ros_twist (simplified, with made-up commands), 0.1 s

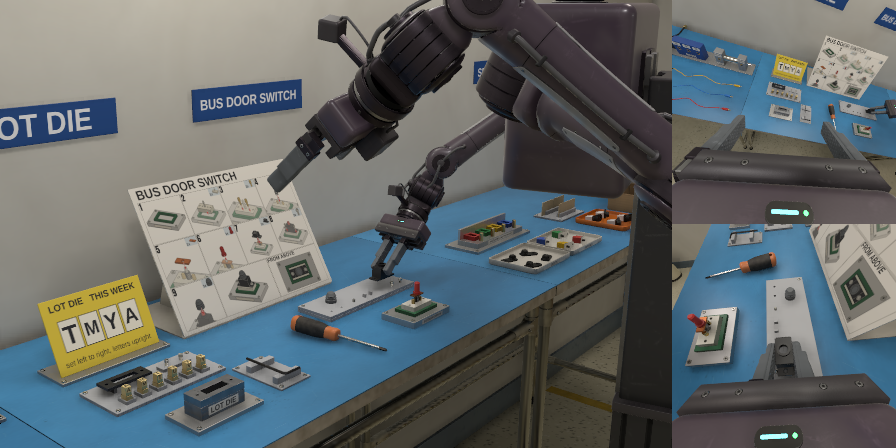R 478 -256 957, 19 71 -67, 97 -25 1, 23. L 255 462 1328, 73 -22 -64, -16 -97 16, 110. Base. Camera -199 1287 1510, 44 -86 -26, -89 -46 0

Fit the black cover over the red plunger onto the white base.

right_twist: {linear: {x: -0.141, y: 0.116, z: 0.079}, angular: {x: 0.06, y: 0.05, z: 0.08}}
right_gripper: {position: 0.000}
left_twist: {linear: {x: 0.000, y: 0.000, z: 0.000}, angular: {x: 0.00, y: 0.00, z: 0.00}}
left_gripper: {position: 0.110}
cmd_vel: {linear: {x: 0.000, y: 0.000}, angular: {z: 0.00}}
